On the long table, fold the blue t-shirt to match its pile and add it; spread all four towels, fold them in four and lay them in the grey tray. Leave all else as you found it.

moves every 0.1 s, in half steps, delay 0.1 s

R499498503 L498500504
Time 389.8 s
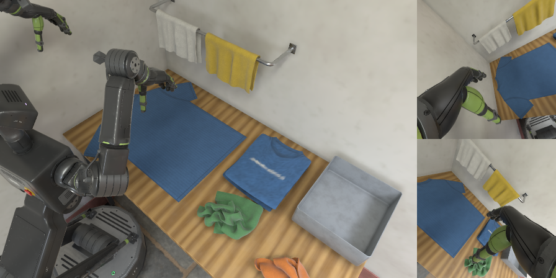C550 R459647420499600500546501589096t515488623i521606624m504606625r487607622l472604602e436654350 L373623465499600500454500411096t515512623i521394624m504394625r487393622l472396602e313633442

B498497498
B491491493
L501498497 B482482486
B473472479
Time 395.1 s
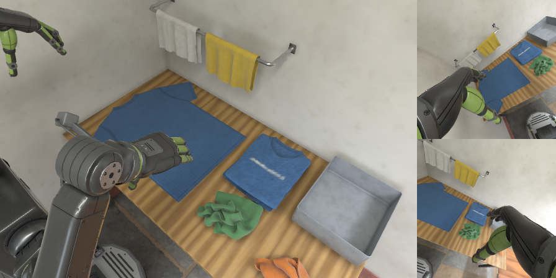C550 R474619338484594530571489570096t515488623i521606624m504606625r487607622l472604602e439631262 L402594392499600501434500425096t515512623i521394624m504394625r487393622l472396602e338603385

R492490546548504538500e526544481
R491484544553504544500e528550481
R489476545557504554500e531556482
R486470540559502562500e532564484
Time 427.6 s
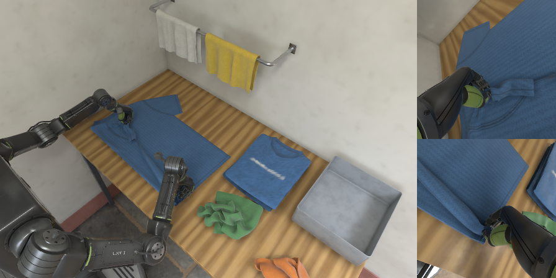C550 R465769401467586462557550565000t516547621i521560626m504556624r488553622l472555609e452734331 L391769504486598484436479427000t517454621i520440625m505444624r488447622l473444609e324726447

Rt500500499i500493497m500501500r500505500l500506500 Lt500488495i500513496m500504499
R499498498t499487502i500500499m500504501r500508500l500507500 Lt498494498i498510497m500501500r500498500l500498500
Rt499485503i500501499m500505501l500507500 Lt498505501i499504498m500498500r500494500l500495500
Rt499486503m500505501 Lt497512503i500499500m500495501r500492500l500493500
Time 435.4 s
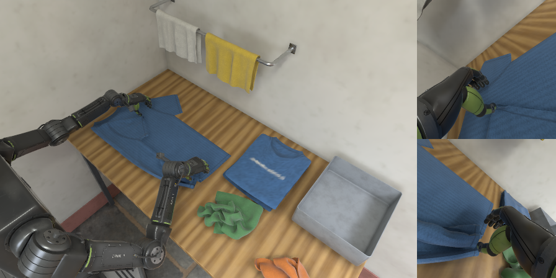C550 R485761422505600506566492575051t515514624i521579625m504579625r487580622l473582609e452735329 L414762526512598515435519426050t515486624i521421625m504421625r488420622l472418609e338720447

R481452479494500506500 L491448489495500503500
R480458477494500506500 L488452486
R480464477495500503500 L488452486497500502500
R481470479495500503500 L487460484498500504500
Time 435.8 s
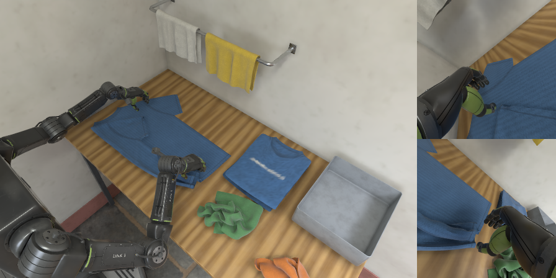C550 R480752417502600501566498575051t515514624i521579625m504579625r487580622l473582609e454733328 L411750523510599512435516426050t515486624i521421625m504421625r488420622l472418609e335719449

R485476481 L487466484497500502500
R492486488 L491480489
L497492495498500501500
R499498498 L501498497
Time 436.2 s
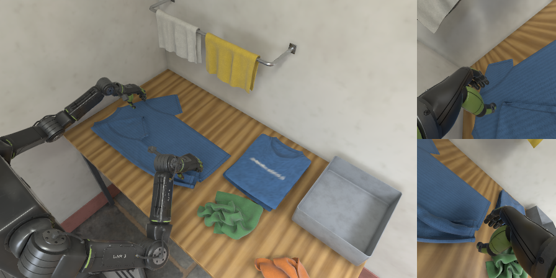C550 R478750416501600500566499575051t515514624i521579625m504579625r487580622l473582609e455732328 L410747522509599511435514426050t515486624i521421625m504421625r488420622l472418609e334718450

R499498498
R499500498499500503500
R498508497494500506500
R498516497489500509500
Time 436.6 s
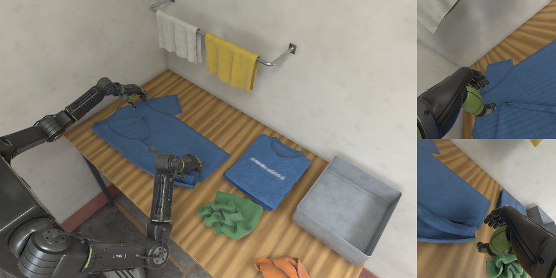C550 R478750415499600498566502575051t515514624i521579625m504579625r487580622l473582609e455732329 L410747521509599511435514426050t515486624i521421625m504421625r488420622l472418609e334718450

R496524498486500512500
R496528498484500515500
R499532498480500518500
R499536498480498518500
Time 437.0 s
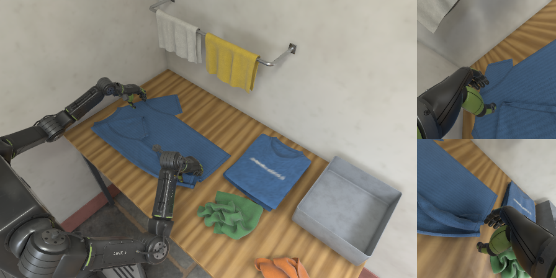C550 R478757415488598486565519574051t515514624i521579625m504579625r487580622l473582609e454731333 L410747522509599511435514426050t515486624i521421625m504421625r488420622l472418609e334718450

R496540498482498516500
R498538497487500513500
R498534497491500508500
R498530497495500503500
